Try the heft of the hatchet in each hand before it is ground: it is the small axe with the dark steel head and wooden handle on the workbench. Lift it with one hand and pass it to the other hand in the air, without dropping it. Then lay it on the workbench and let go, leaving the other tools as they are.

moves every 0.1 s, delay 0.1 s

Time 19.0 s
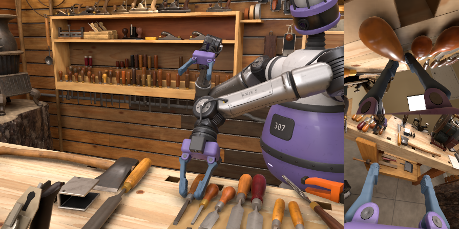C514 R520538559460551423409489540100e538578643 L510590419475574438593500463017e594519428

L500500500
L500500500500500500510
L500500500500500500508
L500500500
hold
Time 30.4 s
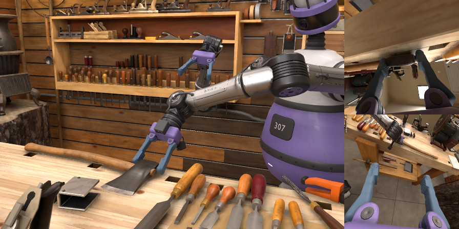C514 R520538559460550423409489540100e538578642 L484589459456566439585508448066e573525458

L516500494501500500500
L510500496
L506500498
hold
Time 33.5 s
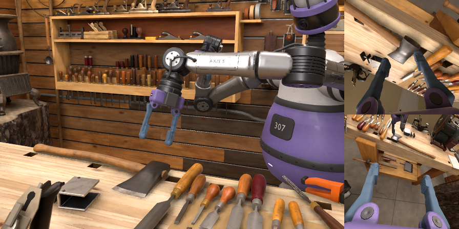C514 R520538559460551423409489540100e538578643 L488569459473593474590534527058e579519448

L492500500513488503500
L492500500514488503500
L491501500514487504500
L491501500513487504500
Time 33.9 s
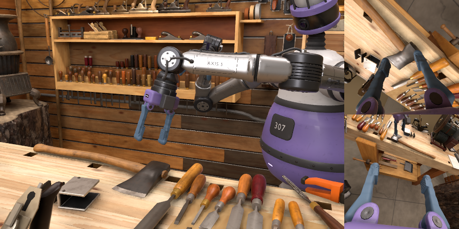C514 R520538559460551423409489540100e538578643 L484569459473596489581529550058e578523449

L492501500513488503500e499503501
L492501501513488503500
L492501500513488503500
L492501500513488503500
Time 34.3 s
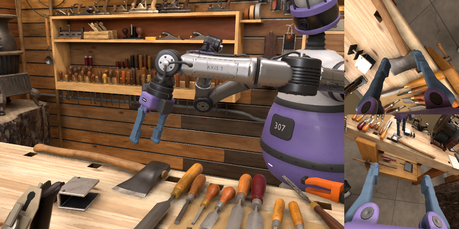C514 R520538559460551423409489540100e538578642 L480570459469595502568521570058e577525450

L492501499512488503500
L493501499511489503500
L494501499510491503500
L495500500507493502500
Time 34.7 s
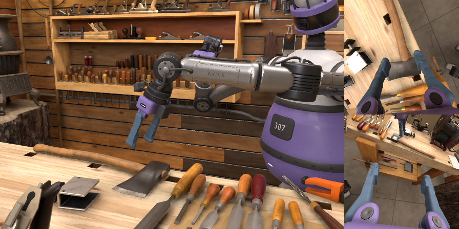C514 R520538559460551423409489540100e538578642 L477570459464592513554509583058e577528449

L497500500504496501500
L499501500502498501500
hold
hold
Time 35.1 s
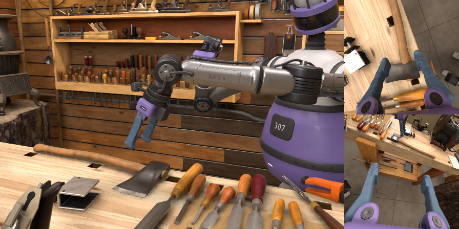C514 R520538559460551423409489540100e538578642 L476571459461591517549505587058e577529448

L499499500500500500500
hold
hold
L498507501
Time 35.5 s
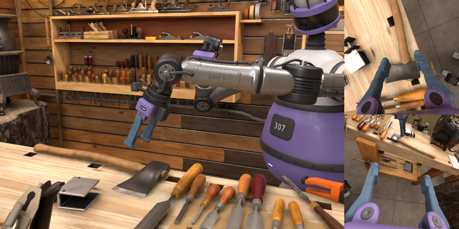C514 R520538559460551423409489540100e538578642 L476570459461591517549505587058e577529448

L496516502
L494525503
L493530504
L495532503
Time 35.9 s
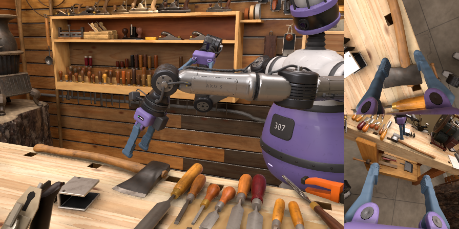C514 R520538559460551423409489540100e538578642 L474578460461591517549505587058e576532450

L497530501
L498522500
L499514500
hold
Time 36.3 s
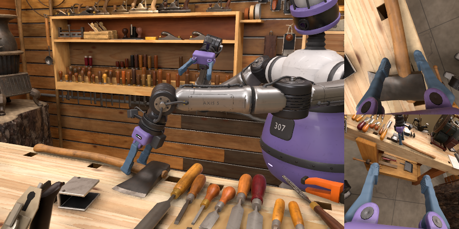C514 R520538559460551423409489540100e538578642 L473590460461591517549505587058e574539453

hold
L499501500500499500460
L499501500500499500460
L500501501500500500460
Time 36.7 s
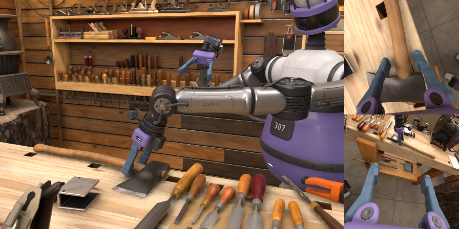C514 R520538559460551423409489540100e538578642 L473590461461591517549505587051e574540453

L500501500500500500460
hold
hold
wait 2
R501499498501499500500 L500498499501500502500e503496492
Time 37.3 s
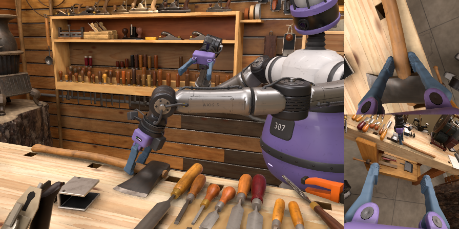C514 R520538559460551423409489540100e538578642 L472591461461591516549505587031e574540453

R502498495503497501500 L500495499502500504500
R504497490507494502500 L502488498505499507500
R507496486509492503500 L504480497507500510500
R509494483511490504500 L507474495508500513500
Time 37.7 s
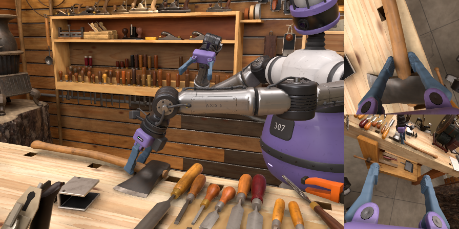C514 R520537557463554424407485535100e535575641 L473589460456588519549506587030e577539447

R510493481513489505500e478468483 L510469495509500515500
R510493480513489505500e480464486 L513469493509500515500
R509493480513489504500e483462487 L516471492509500515500
R509493481513488504500e485463484 L518474490509500515500
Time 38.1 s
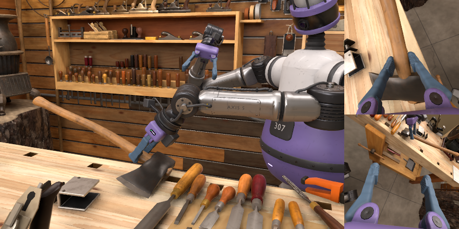C514 R524534548470565430405474516100e525561634 L477579458439574529548505588030e590540430

R510493481512488504500e488464482 L519477489509500515500
R509493480512488504500e490465480 L520480489509499514500
R509493480513488505500e491466478 L518479489508499513500
R509493481513488505500e493466476 L511468491504497508500
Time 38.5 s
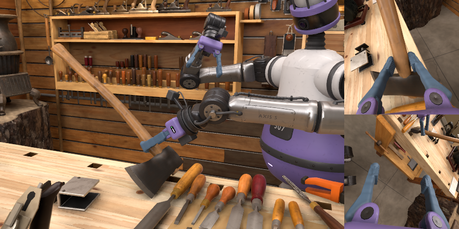C514 R528531539478577440406467493100e520545626 L485570454424554537546504588029e605544417

R508493481512489504500e496466477 L503456496500494503500e505490496
R508493482512489504500e498467478 L504454507498490501500e502469496
R509494481512488504500e501466475 L511466515498486500500
R509493480513488505500e503465476 L517477518498483501500
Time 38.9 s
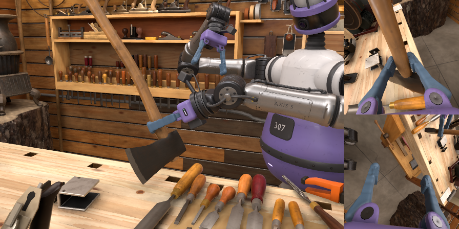C514 R531529530482586453411465469100e518530615 L488556452418547531538505592025e610539414

R508493481513489505500e505467475 L520489520498483501500
R507494480512489504500e507469475 L522495521498483502500
R507494480512488504470e509470475 L524497523498484501500
R507494480512488505500e512469474 L527499529498485501500
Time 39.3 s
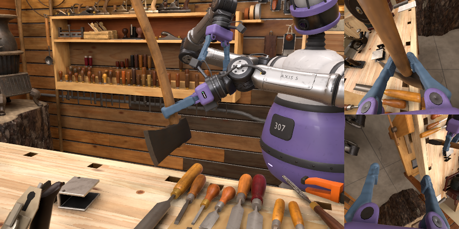C514 R534526521483593468421468447100e520515604 L496550461412546507512508599025e612532413

R507494480512489505500e514470473 L529501533498487501500
R506495480513489505500e517471472 L527503538499492501500
R505495480513488505500e519473471 L525504541499496500500
R504497479512488504500e520477471 L524506542
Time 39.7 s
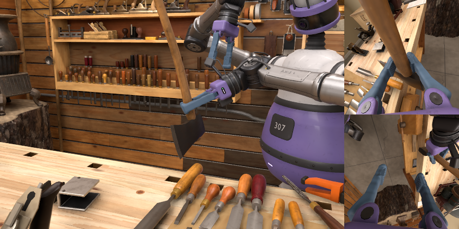C514 R537524512481597484434476429070e526502591 L508550475411545490494510599025e606532416

R502499479512489504500e521480472 L523506543
R497503483512490505500e519484476 L521506541
R493506489510490505500e515488483 L519506537
R491508496508492503500e509492491 L515505530
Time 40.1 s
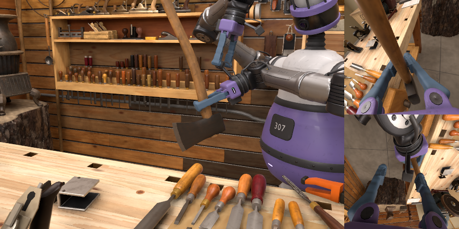C514 R537524503476597500449487415070e535493579 L518553493411545489493510599012e596532424

R492507501506494502500e505495497 L512503523
R494505502504496502500e504496500 L509501516
R497503502503497502500e503496501 L506501509
L503499504
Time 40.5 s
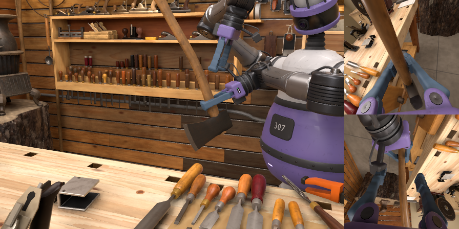C514 R534527503472596507458495409070e538490576 L524556504411545489493510599010e588532431

hold
hold
hold
R502498497501502499500e506496495 L501498500499498500500
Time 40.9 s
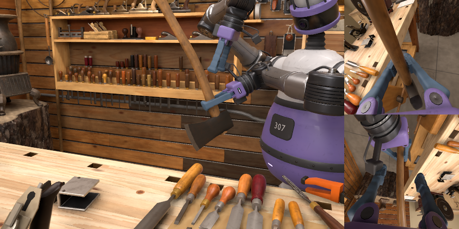C514 R533527503471595508459496409070e539489576 L524556505411545489493510599010e588532432

R503495492502505498500e513493487 L501498500498496501500
R505490485504510498500e524490474 L501498499497494502500
R506489481506513497500e532491464 L501498498496491502500
R503495484507514496500e530498464 L501497498495489502500
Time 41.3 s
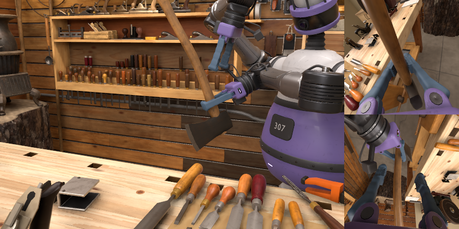C514 R535524498476596516450502414070e544487570 L524556504412542481485514598010e586531435

R497503491507514497500e520506470 L501497500494489502500
R493508502506513497500e507508483 L500498500494489503500
R493511509505510498500 L501498499495489503500
R495509509503506499500 L501498499495491502500
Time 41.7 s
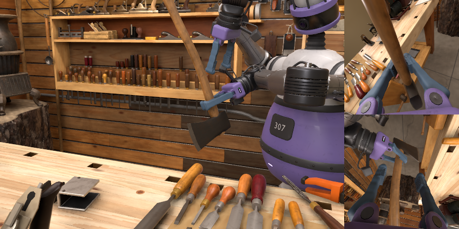C514 R533526496486594530434513426070e553488558 L524556504415536462468520592010e579530444

R497505506501504499500 L501497500496492502500e492494517
L502498500497494502500e495489512
L501498500498496501500e497489509
L501498499
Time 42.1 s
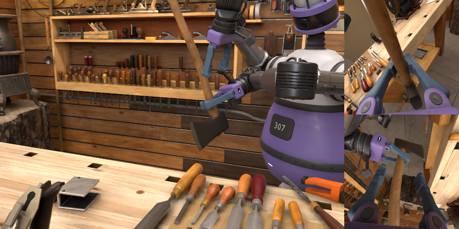C514 R532528498489594532430515430070e551489559 L525555503418531451457524587010e576527451

hold
hold
hold
R500505502
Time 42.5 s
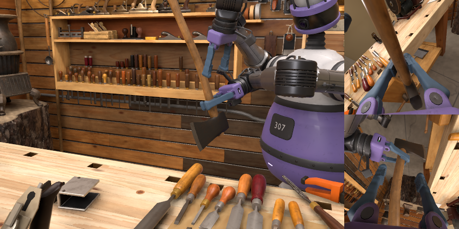C514 R532528498488594532430515430070e551489559 L525555503419531451457524587010e576526451

R500511504500501499500
R500518506
R499523507499501498500
R497523509
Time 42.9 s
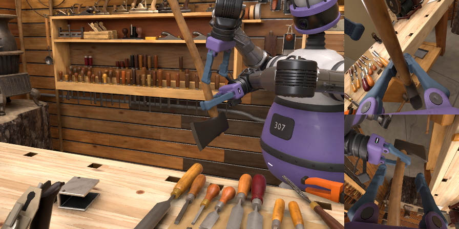C514 R532534500490594532430516431070e548490561 L525555503419531451457524587010e576526451

R495522512499500498500
R493518513
R493515513
R495510510
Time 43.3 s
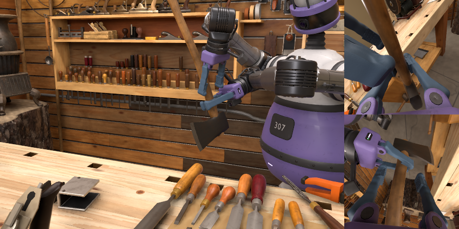C514 R529543505492595531430517431070e542492567 L525555503419531451457524587010e576526451

R496506506
hold
hold
R501499500500500500460
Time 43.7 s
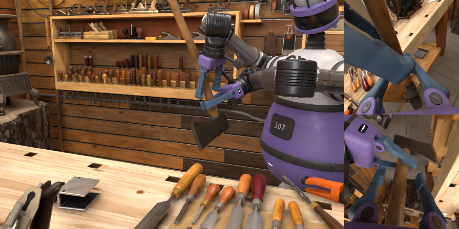C514 R528546507492595531430517431070e539493570 L525555503419531451457524587010e576526451

R501499500500500500460
R501500500500500500460
R501500500500500500460
R500500500500500500469
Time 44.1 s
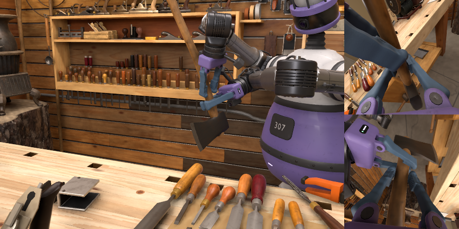C514 R528546507492595531430517431031e539492570 L525555503419531451456524587010e576526451

hold
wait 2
L500499501499500500540
L500499501499500500540
L501499501500500500540
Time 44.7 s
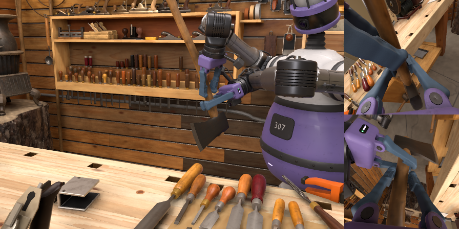C514 R528546507492595531430517431030e539493570 L524555503419531451456524587010e576526451

L501501500500500499532
hold
hold
L504499502e500492504
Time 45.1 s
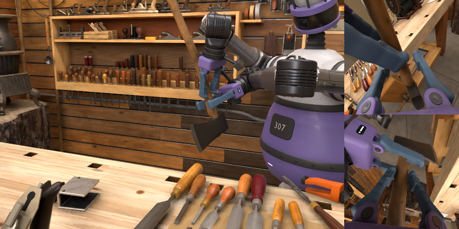C514 R528546507492595532430517431030e539493570 L524555503419531451457524587054e576526451

L509497505e500481509
L517493511e501464516
L527490517e503451526
L535487517500497500500e509441536
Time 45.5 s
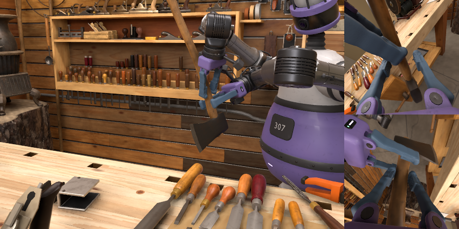C514 R528546507492595532430517431030e539493570 L528554506419531451457524587054e576517455

L538484511500492500500e515439541
R499496502 L535484496500487499500e520448530
R494495505499501500500 L529486476500484499500e523459510
R487493508499503500500 L523488463500484499500e528463499
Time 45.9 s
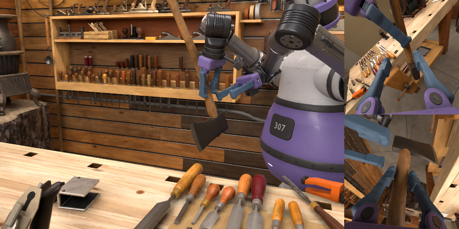C514 R528546508492595531430517431030e539493570 L544547509424531442448525582054e582493470

R480491512498505499500 L519489459501484500500e533463498
R480491511495507497500 L517490463501485500500e531468499
R484492503490509494500 L514491470500487499500e526476499
R487495495487510492500 L510494478500490499500e519484500
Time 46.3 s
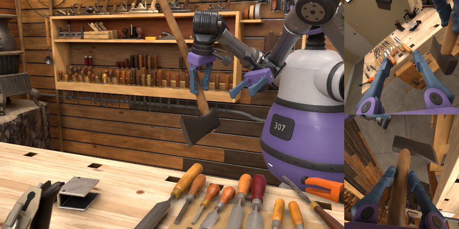C514 R520544512497596528425516435030e536493575 L552543493439531427431524568054e595477470

R489498491487509492500 L507496486500494500500e513490501
R490498488487509493500 L504498492500497500500e508493501
R490498486486509493500
R489498484486509493500
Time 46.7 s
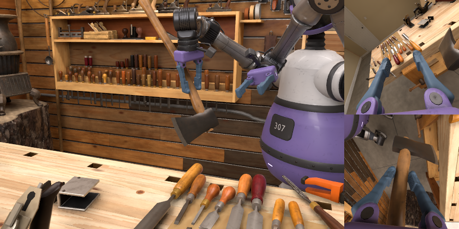C514 R515544509511599509418514444030e532497580 L556541486447531421424525561054e601472470

R488499483486509493500
R487500482485509494500
R486500481485509495500
R485501479485509494500
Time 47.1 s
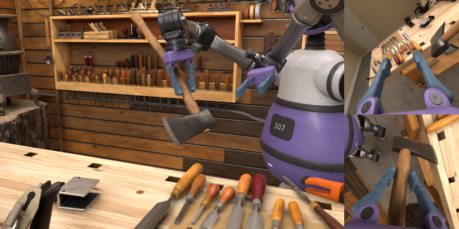C514 R509545501521597486412512453030e528503583 L556541485447531421424525560054e601472470

R484502477484509494500
R482503476484509495500
R482503476484509496500e494515500
R482505475484509496500e495516500
